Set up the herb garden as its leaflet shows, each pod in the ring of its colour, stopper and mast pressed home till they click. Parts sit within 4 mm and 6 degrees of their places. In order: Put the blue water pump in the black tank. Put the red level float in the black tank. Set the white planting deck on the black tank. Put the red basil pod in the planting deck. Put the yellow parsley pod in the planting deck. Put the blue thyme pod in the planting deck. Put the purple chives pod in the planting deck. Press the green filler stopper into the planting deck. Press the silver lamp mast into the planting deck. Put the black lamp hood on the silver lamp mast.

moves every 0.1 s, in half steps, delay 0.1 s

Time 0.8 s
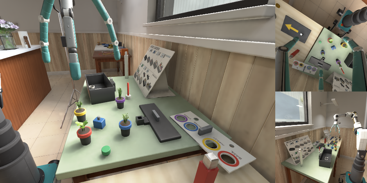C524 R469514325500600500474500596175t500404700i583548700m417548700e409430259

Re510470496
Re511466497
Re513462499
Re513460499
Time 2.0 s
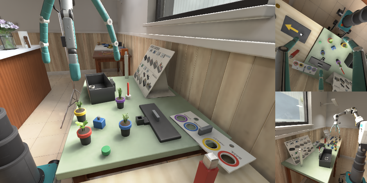C524 R469514325500600500474500596175t500404700i583548700m417548700e415410261

R497496503e520462500
Re517466500
Re516474499
Re511480497
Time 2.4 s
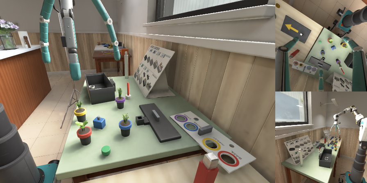C524 R469514325500600500474500596175t500404700i583548700m417548700e418403262

hold
Re504492496
R496496501
hold
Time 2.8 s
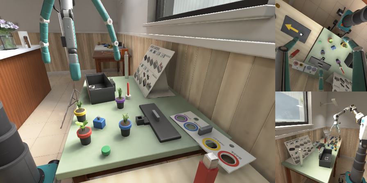C524 R469514325500600500474500596175t500404700i583548700m417548700e420400263

hold
hold
R477504500500496500500t500501500i499500500m501500500e498516474
R452514496500494500500t500507500i494497500m506497500e494530459
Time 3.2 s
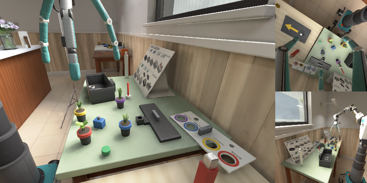C524 R469514325500600500474500596175t500404700i583548700m417548700e420400263

R417534492500488500500t500512500i490494500m510494500e485534447
R391552488500486500500t500511500i491494500m510494500e478532449
R371566488499482499500t500511500i491494500m509494500e477526456
R364572486499480499500t500511500i491495500m509495500e481522466
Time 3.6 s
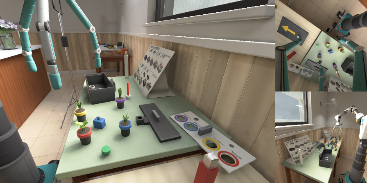C524 R456520323500600500468500595152t500418700i572541700m429541700e418403257

R376568489500482500500t500511500i491495500m509495500
R393562490500484500500t500511500i490495500m510495500
R422550494t500511500i490495500m509495500
R448540498499492501500t500511500i490495500m509494500
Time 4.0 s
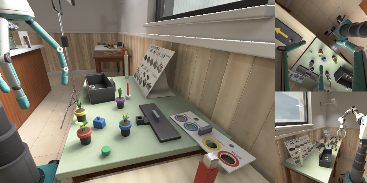C524 R438531321501600500459500591122t500433700i559534700m441534700e416405253

R472524500t500511500i491494500m510494500
Rt500511500i490494500m510494500
R493502501500500500500t500511500i490494500m510494500
R496500501t500512500i490494500m510494500
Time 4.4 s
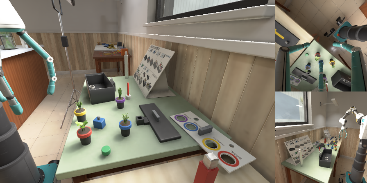C524 R433536321500600500457500590092t500449700i546527700m454526700e418406255

Rt500512500i490494500m510494500
Rt500512500i490494500m511494500
Rt500512500i489494500m511494500
Rt500513500i489494500m511494500
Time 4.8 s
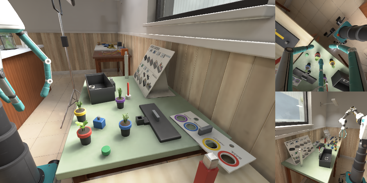C524 R433536321500600500457500590061t500465700i533519700m468519700e418406254

R496496504t500513500i489494500m511494500
Rt500506500i489494500m510494500
Rt500504500i495497500m505497500
Rt500503499i498499499m502499499
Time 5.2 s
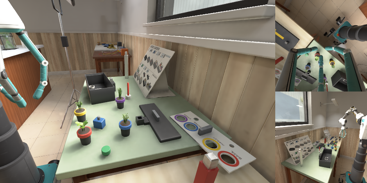C524 R433536321500600500457500590030t500478700i519511700m481511700e418406255

Rt500508498i493496497m508496497
Rt500501500i499499500m501499500
Rt500498501
B502500504
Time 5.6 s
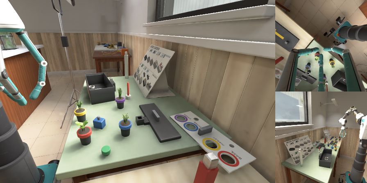C524 R433536321500600500457500590022t500483699i515509699m485509699e418406255

B508500516
B516501534
B524502550
B530503562
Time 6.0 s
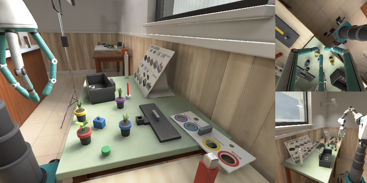C524 R441536330500600500449500586025t500481700i517510699m483509699e433406263

B534503568
B534503569
B531502564
B526502553
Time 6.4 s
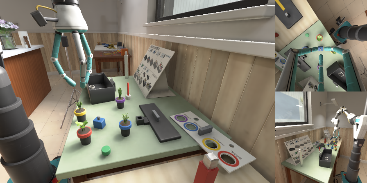C524 R457536351500600500435500576025t500481700i517510699m483509699e457406281

B519501538
B510500520
hold
hold
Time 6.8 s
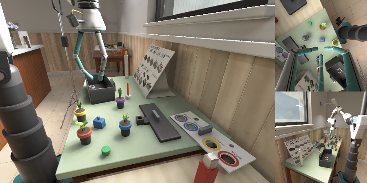C524 R464536364500600499428500570025t500481700i517510699m483509699e473406297

hold
hold
hold
R497498503
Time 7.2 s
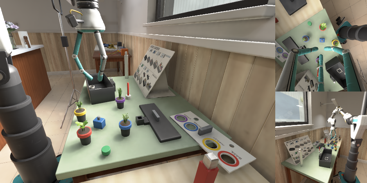C524 R464536363500600500429500570025t500481700i517510699m483509699e473406296

hold
hold
hold
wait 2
R490512504
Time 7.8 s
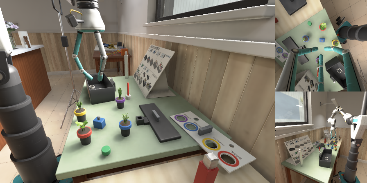C524 R464536363500600500429500570025t500481700i517510699m483509699e473406296

R486532508500502500500
R484564504500504500500
R487592501500506500500e559554549
R490614493500506500500e569584539
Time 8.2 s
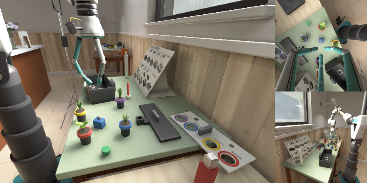C524 R462544364500600500430500571025t500481700i517510699m483509699e478408304

R495622489500506500500
R495614489
R494598491501504499500
R494572497
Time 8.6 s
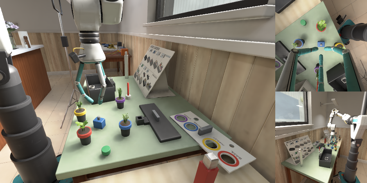C524 R462560362500600499432500573025t500481700i517510699m483509699e487419310

R494550500e523554500
R496528501e513536490
hold
hold
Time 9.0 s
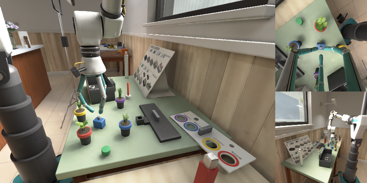C524 R462569362500600500432500574025t500481700i517510699m483509699e491428313

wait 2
R496498499
R496502499t500503500i498499500m503499500
R496516499t500505498i494497498m506497498
R494532500t500518493i478487491m522488491
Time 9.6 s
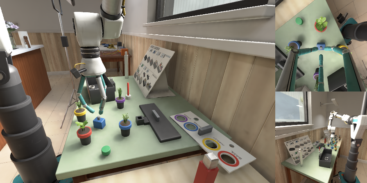C524 R462569362500600500432500574024t500482700i516509700m484509700e492429313

R494542500t500502500i498499500m502499500
R496540501t500509498i489494496m511493496
R497528500t500493504i508505504m492505504
hold
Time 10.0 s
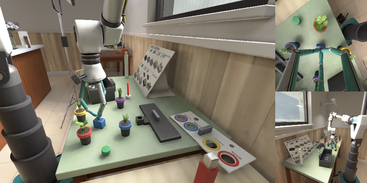C524 R461575362500600500432500574001t500492697i506503696m495503696e494434315

Rt500491504i509505504m490506504
Rt500489504i503502501m497502501
Rt500492502
Rt500500499
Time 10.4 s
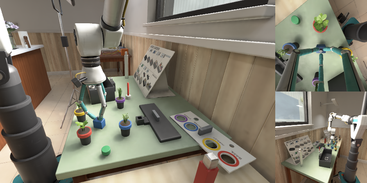C524 R461577362500600500432500574020t500483701i514508700m486508700e494436315

Rt500508499i495497500m505497500
Rt500507499
R497500500t500506500i495497500m505497500
Rt500505500i494497500m505497500
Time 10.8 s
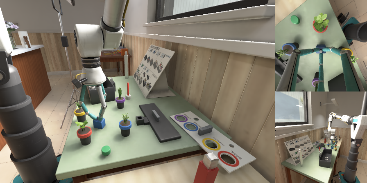C524 R461577362500600500432500574011t500488700i510506700m490506700e494436315

Rt500501500i497498499m502498499
Rt500508496i488493494m512493494
Rt500516493i479488490m521488490
Rt500521491i474485487m527485487
